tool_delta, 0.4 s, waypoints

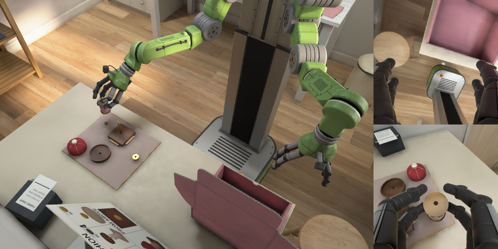R -346 846 807, -68 59 -44, -54 0 84, 25, tips 18 -21 146, 18 20 146, -18 23 147, -18 -23 148. L 332 759 440, -14 99 -7, -94 -11 32, 126, tips 18 74 147, 18 -74 147, -18 -74 147, -18 74 147. Base. Camera 974, 0 78 63, 100 1 0

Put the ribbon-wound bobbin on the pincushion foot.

R538440473498500501499t500501500i500499500m500493498r500507498 L500500500 B500500500
